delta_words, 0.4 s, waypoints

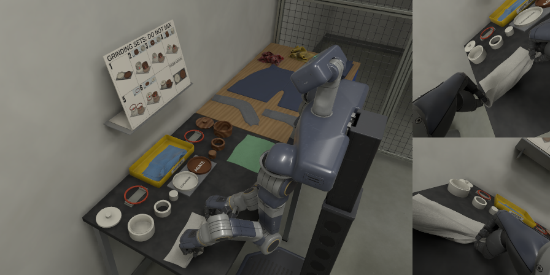R 13 1139 886, -31 95 -3, -84 -26 48, 0, tips 14 30 124, 18 43 123, 6 45 63, -10 43 56, -22 42 51. L -31 1067 689, 7 100 -4, 87 -8 -49, 0, tips 4 -44 124, 18 -46 124, 6 -45 63, -10 -43 56, -22 -41 51. Base. Camera 1170, 0 63 78, 100 -1 0

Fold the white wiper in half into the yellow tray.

R right 1 away 1t505533486i506474483m500500500r499499500l500500500 L left 6 up 1 away 2 tipnear 1 tipright 1t512484495i501511495m500501500r500500500l500500500
